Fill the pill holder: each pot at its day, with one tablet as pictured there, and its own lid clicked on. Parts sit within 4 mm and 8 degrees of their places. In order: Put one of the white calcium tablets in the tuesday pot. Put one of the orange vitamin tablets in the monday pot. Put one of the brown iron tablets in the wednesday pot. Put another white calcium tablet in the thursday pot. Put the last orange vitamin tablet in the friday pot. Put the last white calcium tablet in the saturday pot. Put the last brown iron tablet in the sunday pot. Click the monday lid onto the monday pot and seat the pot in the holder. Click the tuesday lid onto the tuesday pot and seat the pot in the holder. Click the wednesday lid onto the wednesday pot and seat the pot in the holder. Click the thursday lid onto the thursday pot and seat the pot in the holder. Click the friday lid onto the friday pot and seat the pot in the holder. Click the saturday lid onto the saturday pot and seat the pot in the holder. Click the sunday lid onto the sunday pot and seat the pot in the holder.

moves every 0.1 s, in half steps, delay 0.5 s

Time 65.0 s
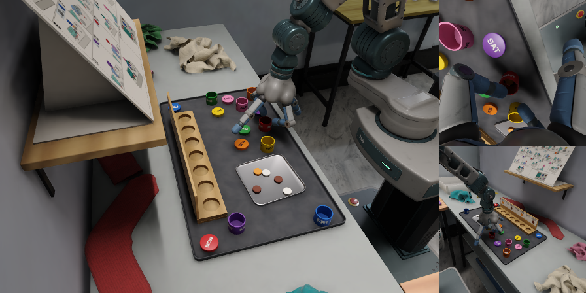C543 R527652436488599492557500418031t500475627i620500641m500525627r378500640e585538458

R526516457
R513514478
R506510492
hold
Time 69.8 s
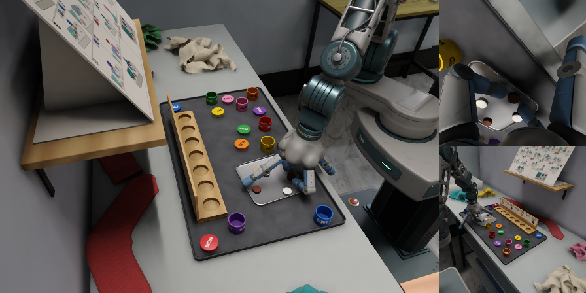C543 R536662390485599495529500404031t500475627i624500638m500525627r376500639e575544432

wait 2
Rt500504501m500496501
hold
Rt500504501m500496501
R500502500t500505500m500495500
hold
Rt500505500m500495500
Rt500499500m500500501
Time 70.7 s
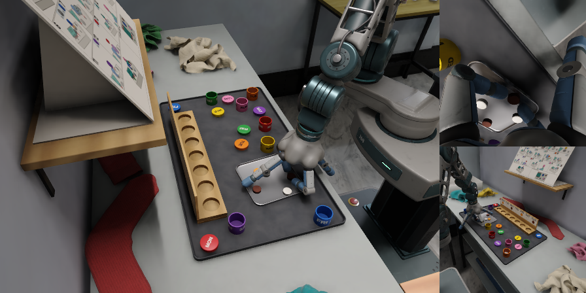C543 R536662390485599495529500404027t500478627i624500638m500523627r376500639e575544432

Rt500500499i498500502m500499498r502500502
Ri495500504r505500504
Rt500502499i493500506m500498498r506500505
Ri493500506m500498500r506500505
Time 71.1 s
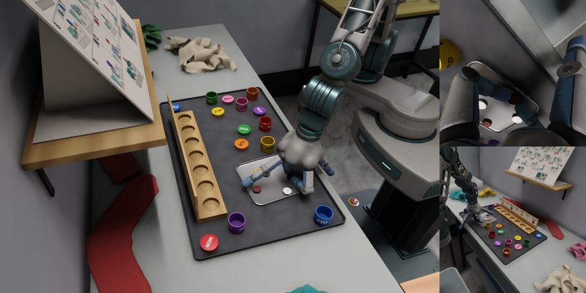C543 R536662390485599495529500404016t500483627i624500638m500518627r376500639e575544432

Ri493500505r507500505
R500502500i494500505m500498499r507500505
Rr507500505
R498504499i494500505r507500505
Ri497500503r506500504
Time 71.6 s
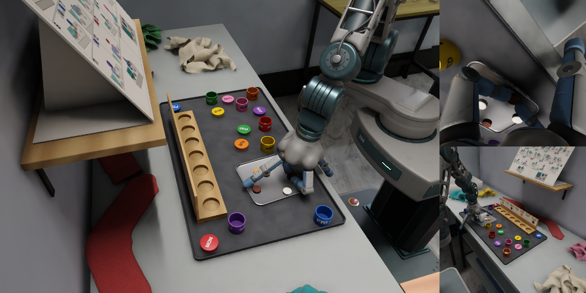C543 R536662390485599495529500404016t500483626i620500642m500518626r381500642e575544432

hold
hold
R498492499
R496478503
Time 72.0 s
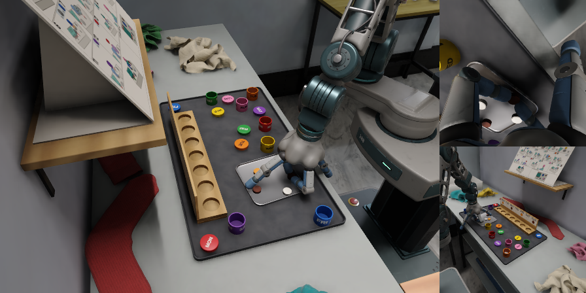C543 R536662390485599495529500404015t500483627i617500644m500518627r387500647e575544432

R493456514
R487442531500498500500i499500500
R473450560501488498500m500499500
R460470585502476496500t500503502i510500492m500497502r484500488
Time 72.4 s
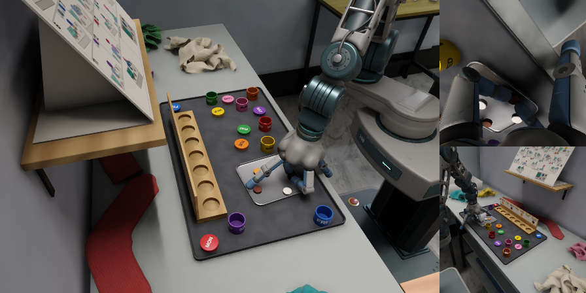C543 R536662390485599495529500404015t500483627i618500644m500518627r388500648e575544432

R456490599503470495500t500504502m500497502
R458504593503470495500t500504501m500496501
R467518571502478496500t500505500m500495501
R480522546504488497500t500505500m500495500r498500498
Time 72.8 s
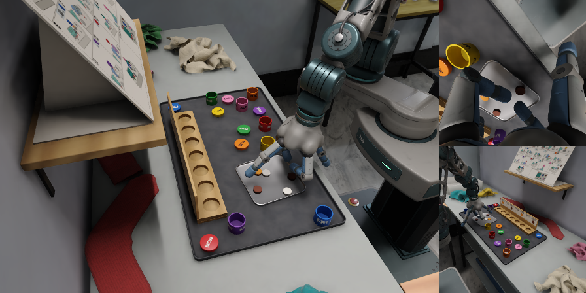C543 R534652395485599495531500405013t500484626i615500646m500516626r392500650e578541438

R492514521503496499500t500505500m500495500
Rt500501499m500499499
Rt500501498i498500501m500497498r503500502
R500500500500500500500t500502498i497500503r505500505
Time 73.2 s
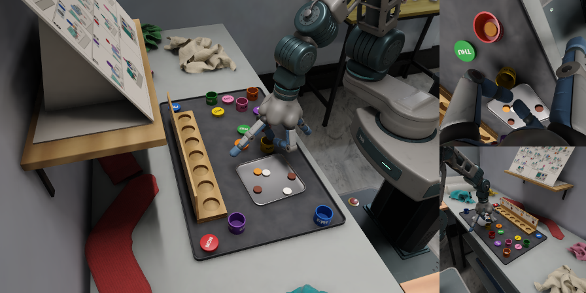C543 R525651414490599494549499413005t500488628i623500639m500512627r377500639e579540448

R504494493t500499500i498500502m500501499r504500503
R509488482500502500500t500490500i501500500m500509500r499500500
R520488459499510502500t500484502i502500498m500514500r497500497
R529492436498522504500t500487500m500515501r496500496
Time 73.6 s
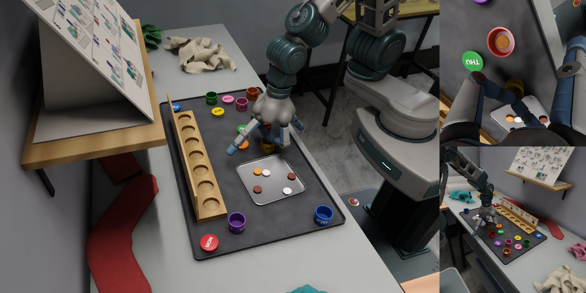C543 R523653418491599494552500415000t500492628i624500638m500509628r376500638e576541449

R535496419498530504500t500491500
R539504412498534504500m500505500
R536518418498532504500
R530532430498528504500
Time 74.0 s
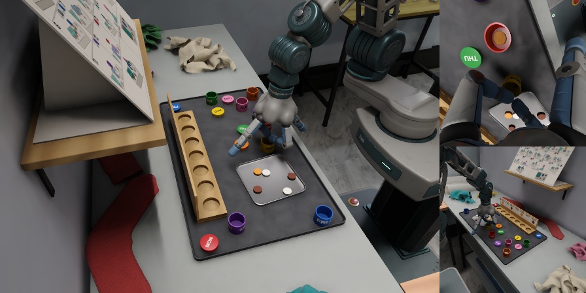C543 R525652416491599494551500414007t500487627i622500640m500513627r379500641e577540449

R520536454499520502500
R511534477500512500500
R504522493
R501512498
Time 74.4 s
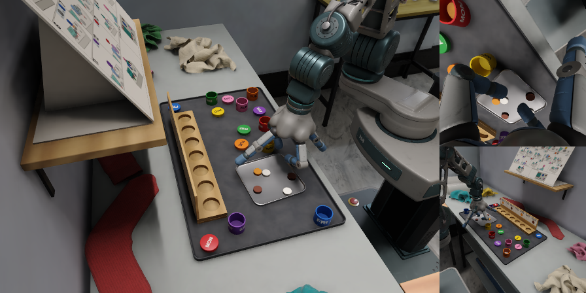C543 R532652399486599496531500405031t500475628i624500639m500525628r376500638e578540443

hold
hold
hold
R497504501
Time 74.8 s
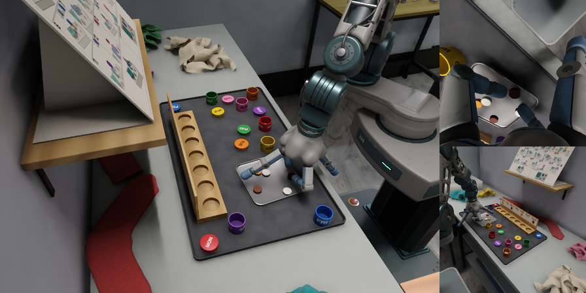C543 R536659390485599498518500402031t500475628i624500639m500525627r376500638e575542433

R497508501
R498510499
R500510500
R500508500
R500506500
